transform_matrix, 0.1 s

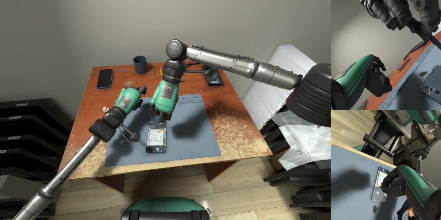R 431 -5 848, 9 8 -99, -95 29 -7, 0, tips 13 38 124, 21 48 122, 4 54 123, -9 33 67, -19 34 62. L 549 96 824, 73 -26 -63, -52 38 -76, 10, tips 17 -29 107, 18 -65 108, 6 -43 74, -10 -40 66, -21 -40 60. Base. Head 0 44. Camera 148 0 1259, 60 0 -80, 0 -100 0
right matrix: -0.283 -0.955 0.092 0.431 -0.954 0.290 0.079 -0.005 -0.102 -0.065 -0.993 0.848; gripper: 0.000; thumb: 0.013 0.038 0.124; index: 0.021 0.048 0.122; middle: 0.004 0.054 0.123; ring: -0.009 0.033 0.067; little: -0.019 0.034 0.062
left matrix: -0.440 -0.524 0.730 0.549 -0.887 0.383 -0.259 0.096 -0.144 -0.761 -0.633 0.824; gripper: 0.010; thumb: 0.017 -0.029 0.107; index: 0.018 -0.065 0.108; middle: 0.006 -0.043 0.074; ring: -0.010 -0.040 0.066; little: -0.021 -0.040 0.060
base: 0.000 0.000 0.000
head: 0.003 0.766

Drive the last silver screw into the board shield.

right thumb: 0.011 0.046 0.122; index: 0.020 0.047 0.122; middle: 0.005 0.049 0.120; little: -0.018 0.034 0.063
left matrix: -0.440 -0.524 0.730 0.548 -0.887 0.383 -0.259 0.096 -0.144 -0.761 -0.633 0.824; thumb: 0.017 -0.028 0.107; ring: -0.010 -0.040 0.065
head: 0.004 0.766
